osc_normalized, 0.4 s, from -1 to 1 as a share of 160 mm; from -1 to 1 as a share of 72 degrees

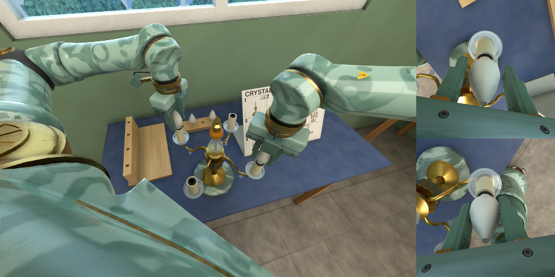R 367 42 281, -1 1 -100, 6 -100 -1, 33. L 341 315 279, 0 -2 -100, 98 19 0, 45. Base. Head 34 52. Camera 114 43 628, 51 35 -79, 56 -83 0

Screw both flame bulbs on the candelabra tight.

[0.000, 0.000, 0.000, 0.000, 0.000, 0.000, 0.57, 0.003, 0.001, 0.002, 0.000, 0.000, -0.002, 0.99, 0.000, 0.000, 0.000, 0.000, 0.000]
